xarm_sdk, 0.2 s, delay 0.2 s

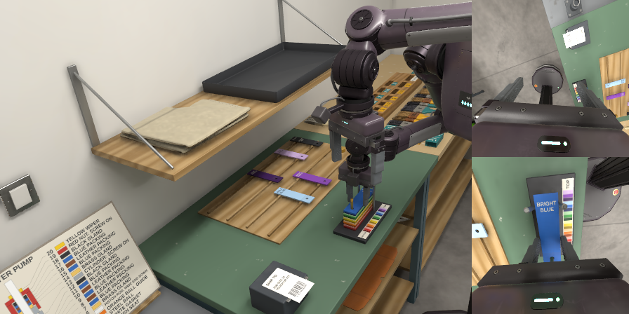R 249 -301 91, 0 0 -100, -42 91 0, 41. L 512 -5 445, 0 0 -100, 0 -100 0, 110. Base. Camera 1031 601 909, -35 -81 -47, -88 45 -13
right.set_servo_cartesian([248.9, -300.7, 90.8, 180.0, -0.1, -155.1])
right.set_gripper_position(317)
left.set_servo_cartesian([512.2, -5.3, 445.2, -179.9, 0.1, -0.1])
left.set_gripper_position(850)
base.move(0.0, 0.0, 0.0)

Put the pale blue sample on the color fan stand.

right.set_servo_cartesian([248.9, -300.7, 90.9, 180.1, -0.1, -155.1])
right.set_gripper_position(416)
left.set_servo_cartesian([512.1, -5.2, 445.2, -179.8, 0.1, -0.1])
